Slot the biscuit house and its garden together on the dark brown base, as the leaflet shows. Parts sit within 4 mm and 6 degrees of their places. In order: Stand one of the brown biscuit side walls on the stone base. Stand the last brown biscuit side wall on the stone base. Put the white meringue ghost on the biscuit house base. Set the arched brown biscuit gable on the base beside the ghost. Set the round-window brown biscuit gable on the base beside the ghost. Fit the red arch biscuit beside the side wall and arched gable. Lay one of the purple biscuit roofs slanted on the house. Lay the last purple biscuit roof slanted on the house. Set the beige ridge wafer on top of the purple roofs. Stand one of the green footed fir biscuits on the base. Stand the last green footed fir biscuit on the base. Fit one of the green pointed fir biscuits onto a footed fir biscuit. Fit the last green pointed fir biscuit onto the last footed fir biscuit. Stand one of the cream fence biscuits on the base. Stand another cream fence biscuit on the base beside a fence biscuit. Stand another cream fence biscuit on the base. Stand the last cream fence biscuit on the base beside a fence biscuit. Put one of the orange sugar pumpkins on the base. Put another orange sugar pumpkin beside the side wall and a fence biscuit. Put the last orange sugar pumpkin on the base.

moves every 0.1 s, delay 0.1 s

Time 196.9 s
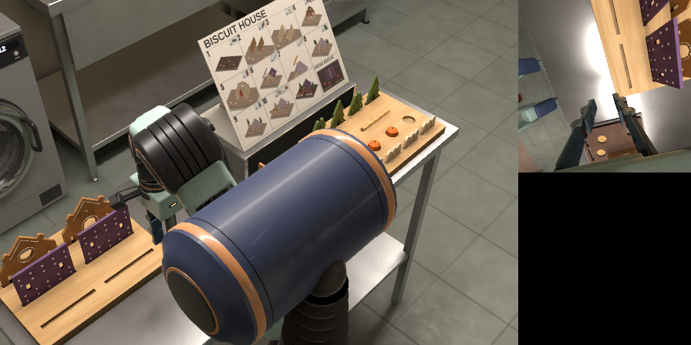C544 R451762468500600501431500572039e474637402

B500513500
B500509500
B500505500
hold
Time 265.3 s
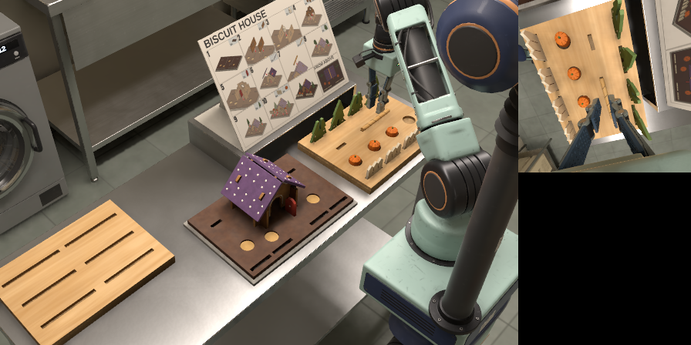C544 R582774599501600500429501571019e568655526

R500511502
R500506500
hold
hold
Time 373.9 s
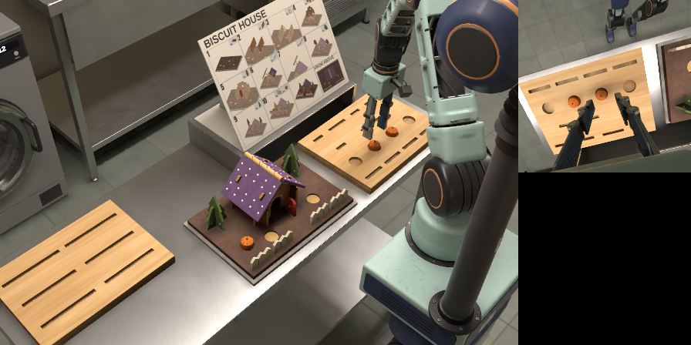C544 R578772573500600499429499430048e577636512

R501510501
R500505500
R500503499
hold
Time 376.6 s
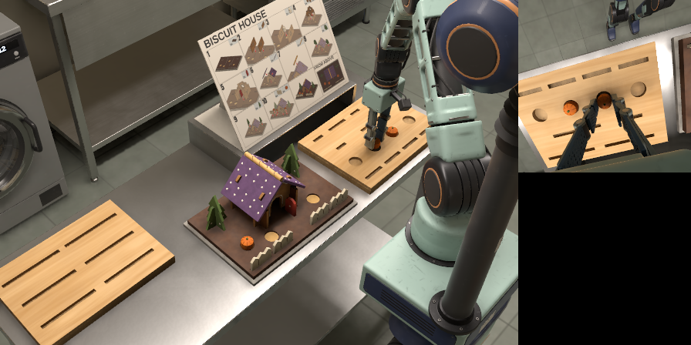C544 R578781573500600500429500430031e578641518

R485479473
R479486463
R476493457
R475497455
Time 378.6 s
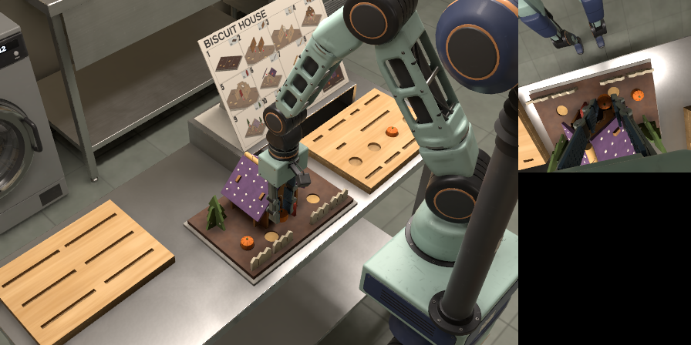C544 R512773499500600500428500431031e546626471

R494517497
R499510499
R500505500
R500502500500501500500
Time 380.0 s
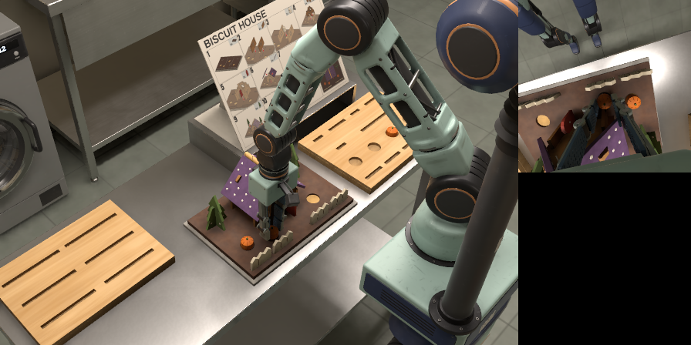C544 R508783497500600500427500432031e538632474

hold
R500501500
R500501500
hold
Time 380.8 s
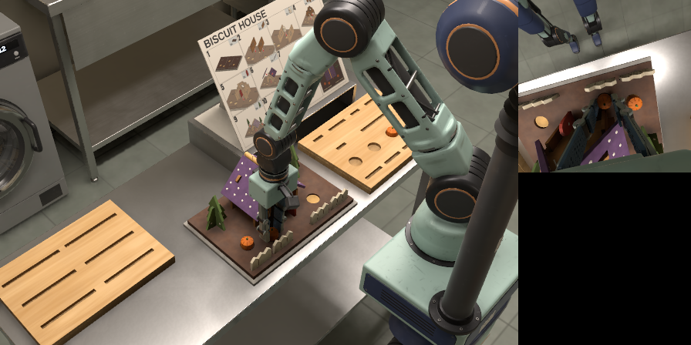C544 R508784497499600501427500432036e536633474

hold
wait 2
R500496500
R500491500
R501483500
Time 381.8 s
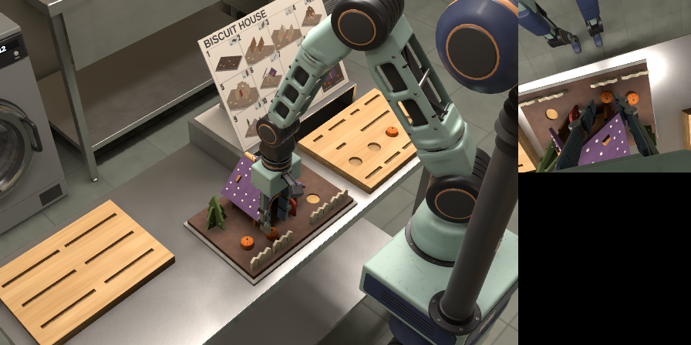C544 R511775498500600501428501431048e544627471

R544492521500493500500
R547496522500493500500
R547498522500492499500
R547499523500492499500
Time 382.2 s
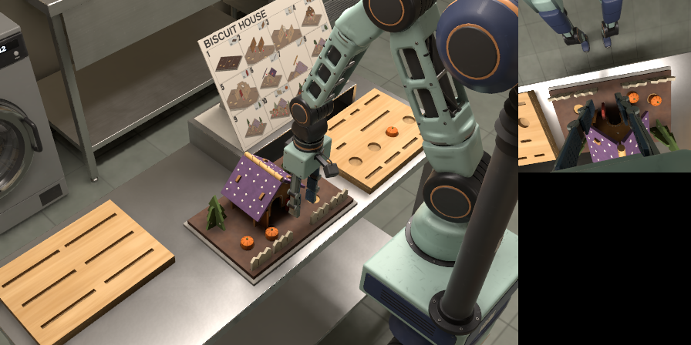C544 R529770506499600501435500424048e557621476

R546499524500492499500
R546499526500492499500
R543499529500492499500
R541499532500492499500
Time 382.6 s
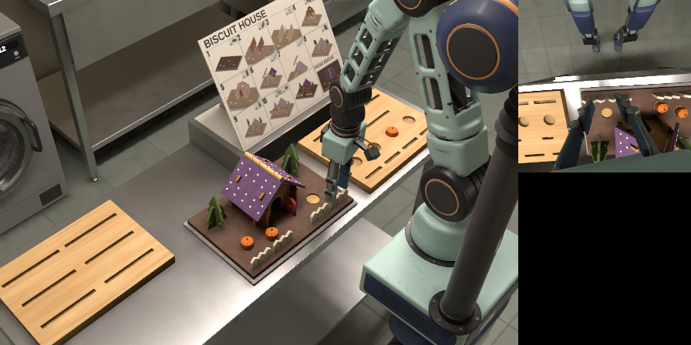C544 R549770517499600500445500417048e568620483

R538498535501492499500
R536498538501492499500
R533498539500493499500
R530498543500493499500
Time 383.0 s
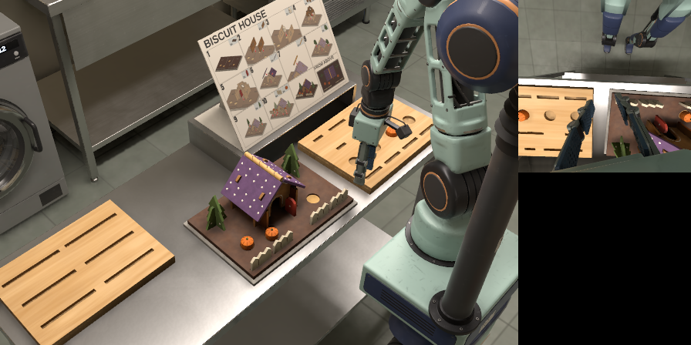C544 R566769532499600500455500411048e577621491

R527499545501492500500
R524499546501492500500
R522498547501492499500
R520498548501492499500
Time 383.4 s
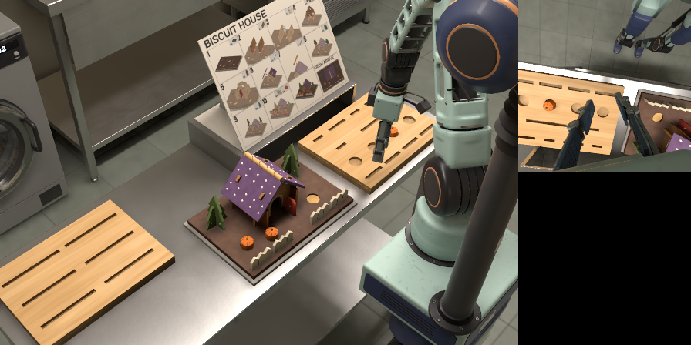C544 R578768552499600499466499406048e583626501

R519498548500493500500
R519500549500493500500
R518503548501493500500
R515510541501494500500
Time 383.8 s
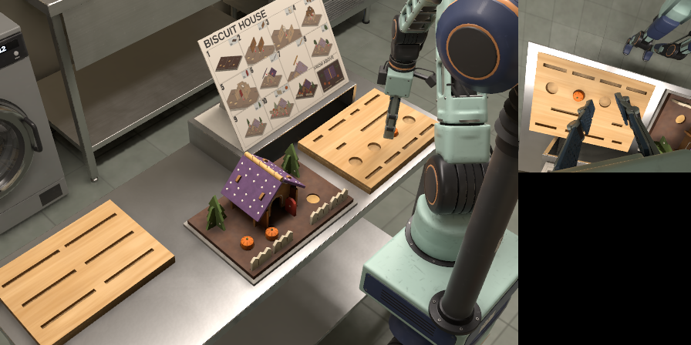C544 R587768573499600498477498403048e588634512

R512517532501496500500
R507518519
R503515509
R501509502
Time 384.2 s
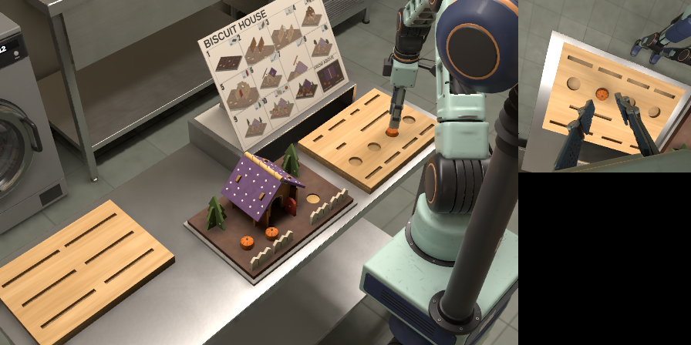C544 R592774587499600498484498401048e591645522

R500505500
hold
hold
R500500500
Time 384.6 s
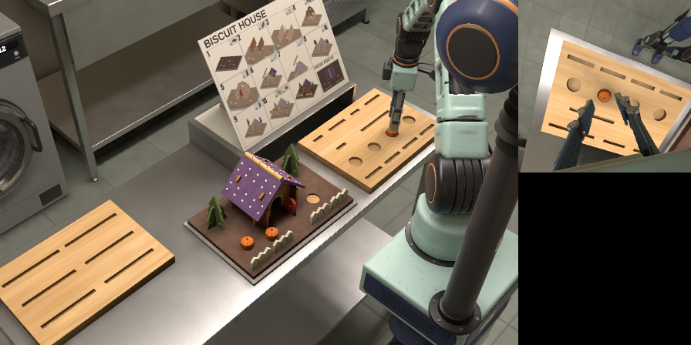C544 R592777588500600499484499401048e592646523

hold
hold
R500506500501499500500
R500511500
R500515500
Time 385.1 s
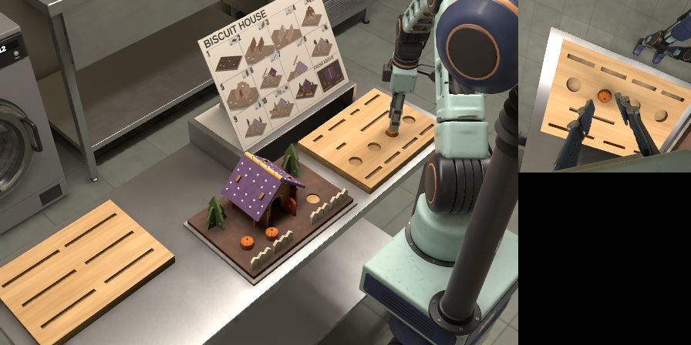C544 R592778588500600500485500401048e592646523

R500516500
R500513500
R500507500
R500503500
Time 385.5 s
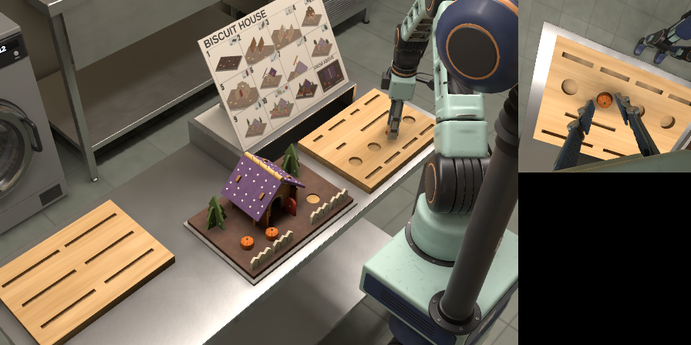C544 R592784588500600500485500401048e592650526

hold
R500501500500500500481
hold
R500500500
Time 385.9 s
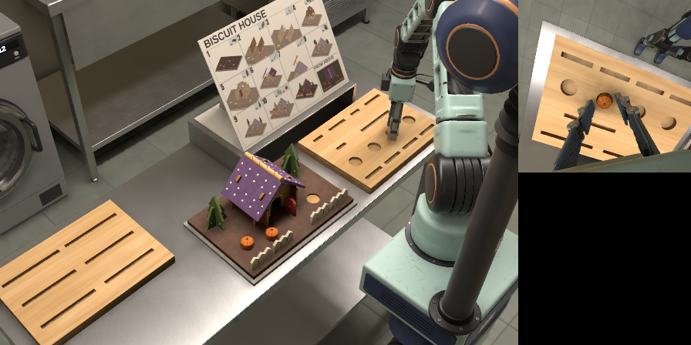C544 R592785588500600500485500401048e592650526

hold
hold
hold
hold
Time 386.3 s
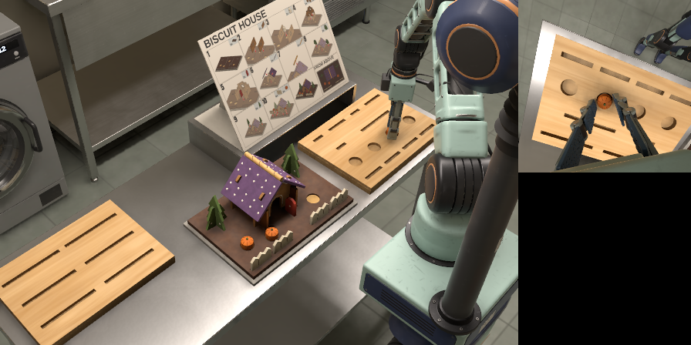C544 R592785588500600500485500401033e592650526

R500500500500500500496
hold
hold
R500496500
R500491500
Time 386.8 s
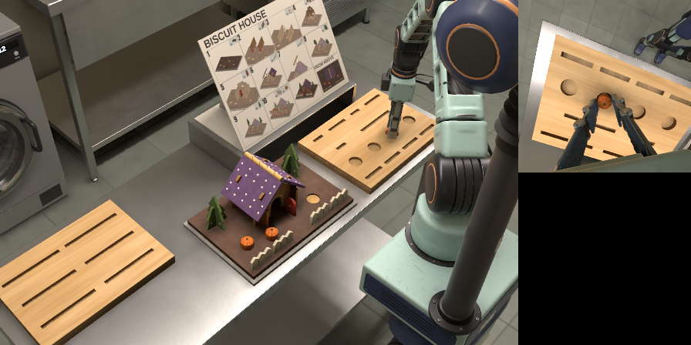C544 R592785588500600500485500401031e592650526

R499483499
R497478496
R489477488
R480481479
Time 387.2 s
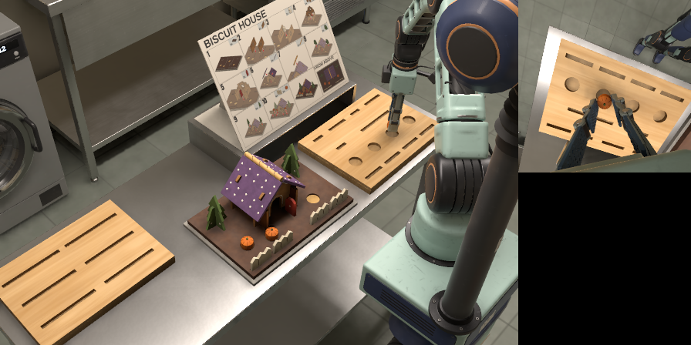C544 R591777586500600500485500401031e592646523

R471488471
R466494465499501500500
R465499464
R465500464
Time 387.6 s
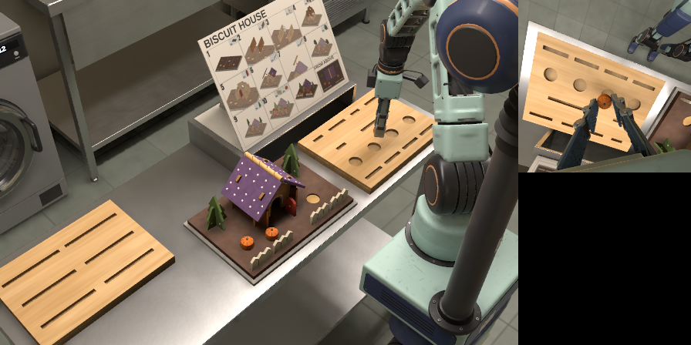C544 R579772573500600501484501401031e586637515

R465500463
R464500463
R464500463499501500500
R464500463
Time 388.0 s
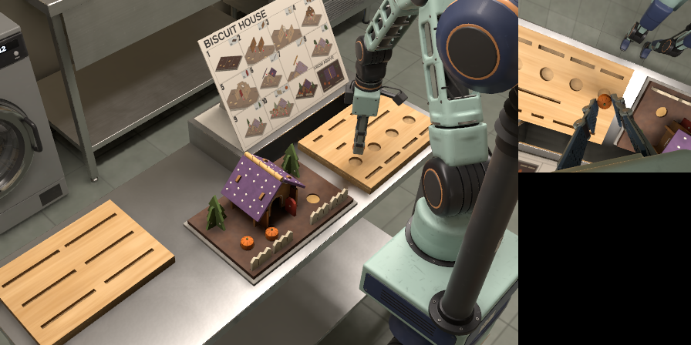C544 R563772557500600500483500401031e578631507

R465500463
R465501463e479493482
R465502464e478495482
R466505464
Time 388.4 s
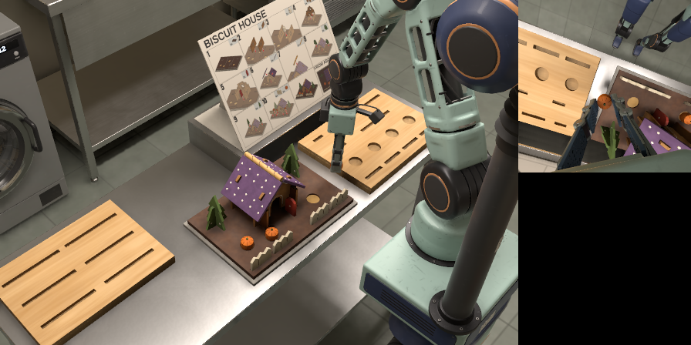C544 R547772540500600500482500402031e568627499

R469511468
R475517474499501501500
R485518485
R494515494
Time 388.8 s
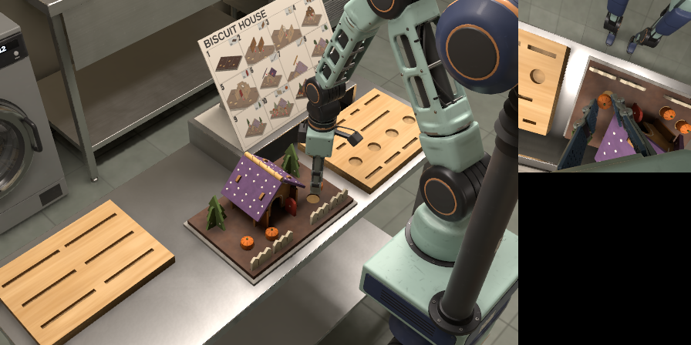C544 R535778527500600500481500402031e559628494

R498509498
R499505500
hold
hold
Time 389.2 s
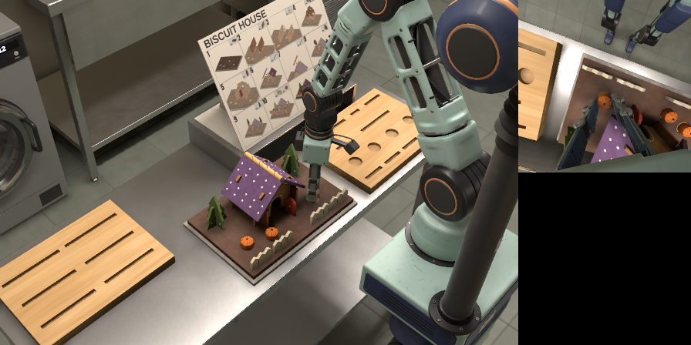C544 R534782527499600499481499402031e556631497

R501500500
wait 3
R500501500
R500502500500500499500
R500503501
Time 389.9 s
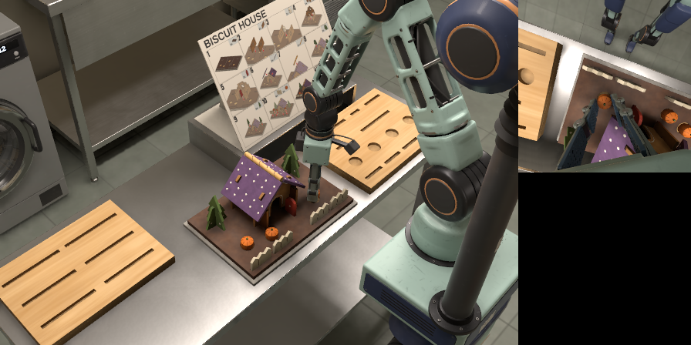C544 R535782527499600499482499402031e556631497

R500504500
R500504500
hold
R500502500
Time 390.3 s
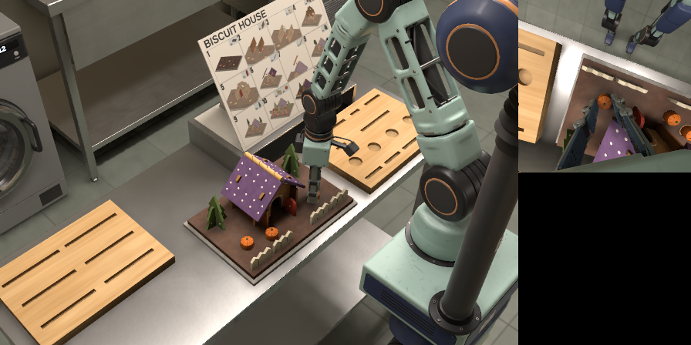C544 R535784527500600499482499402031e555632498

R500502500
hold
hold
R500500500500500500510
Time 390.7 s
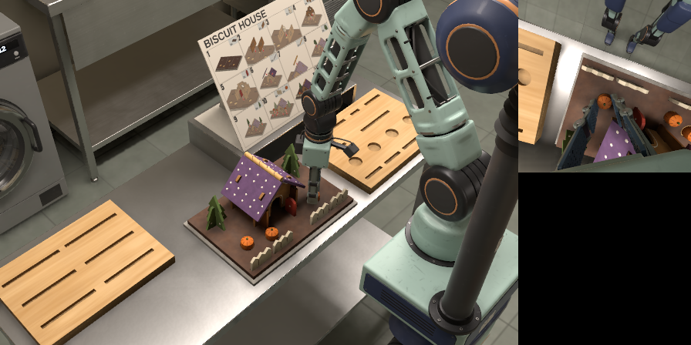C544 R535784527500600500482500402031e555633498

hold
hold
hold
hold
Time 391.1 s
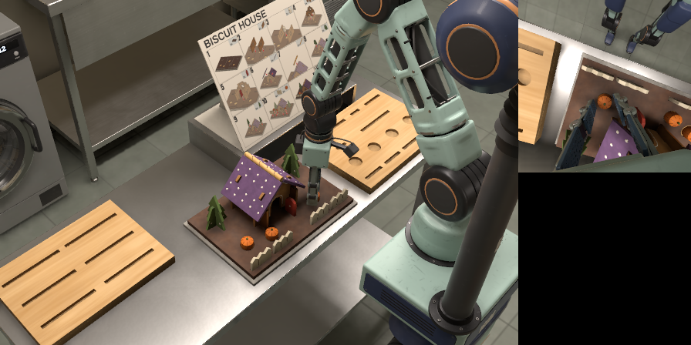C544 R535784527500600500482500402041e555633498

hold
R500496500
R500491500
R500483500
R500475500
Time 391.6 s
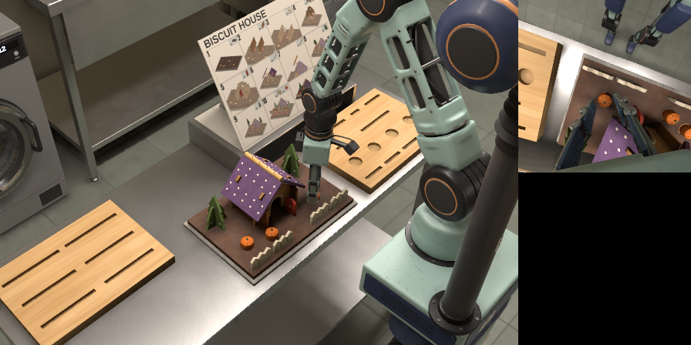C544 R535781527500600500482500402041e556632497

R501466500
R501460500
R503461501
R506466503
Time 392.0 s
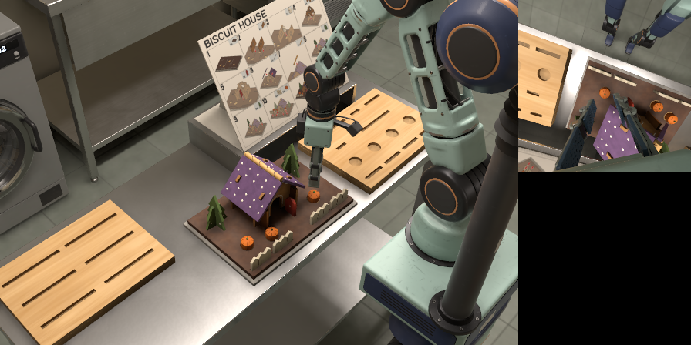C544 R535766527500600500482500402041e563624488

R513471507
R520473511
R527477515500500500500
R532481518500500500540
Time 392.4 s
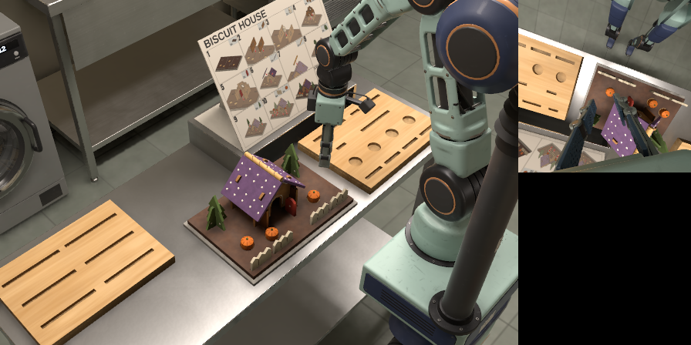C544 R542753530500600500482500402041e571618480

R535486520500500500540
R533490519500500500540
R525495514500500499540
R516497509500500499540
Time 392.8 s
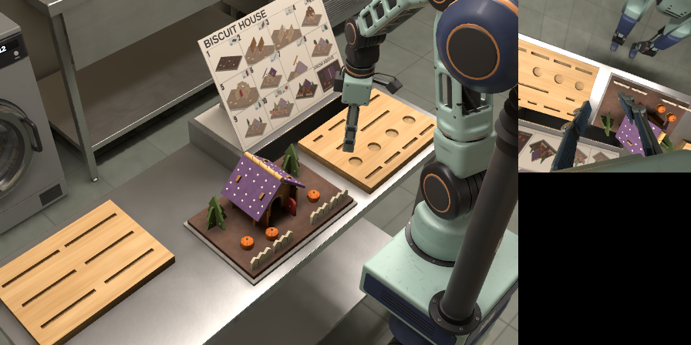C544 R556747539499600500481500402069e578616478

R508499505500500499540
R504500503500500499540
R502500501500500500534
hold
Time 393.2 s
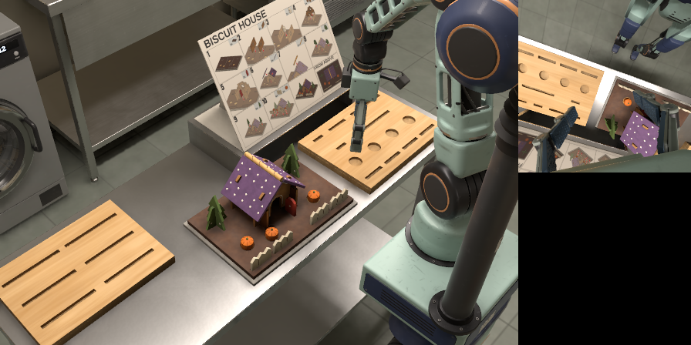C544 R559747541500600499482499402126e579616479

hold
hold
hold
hold
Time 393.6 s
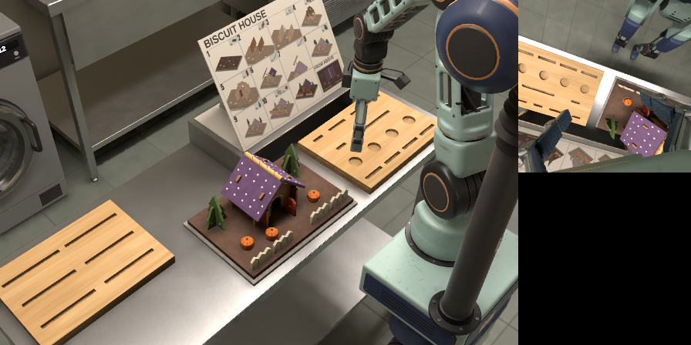C544 R559747541499600500482499402138e579616479

hold
hold
hold
hold
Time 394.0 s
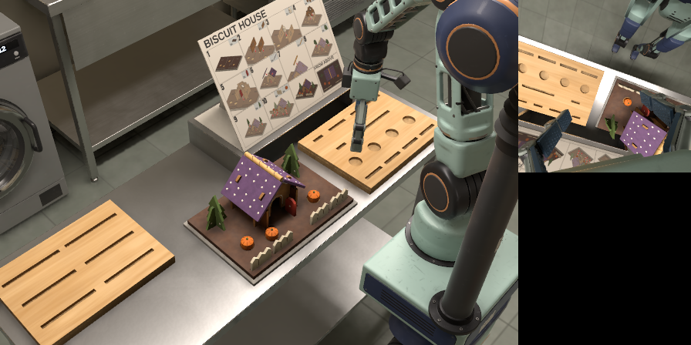C544 R559747541499600500482499402138e579616479

done
